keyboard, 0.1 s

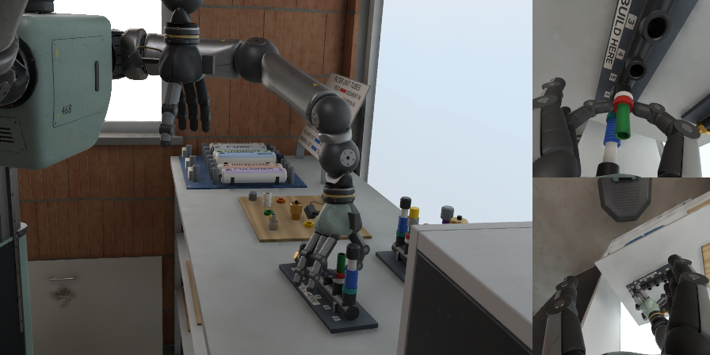R -140 212 1057, 0 100 0, 20 0 98, 126, tips 0 -75 145, 23 74 147, 0 74 147, -23 74 147. L 163 496 1094, 6 99 -14, 85 3 53, 23, tips 0 23 129, 23 -84 142, 0 -17 131, -23 -84 142. Base. Camera 573, 1 27 96, 100 -4 0

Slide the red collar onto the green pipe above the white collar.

L> r1 x3 thumb 0 1 1 middle 0 -3 1
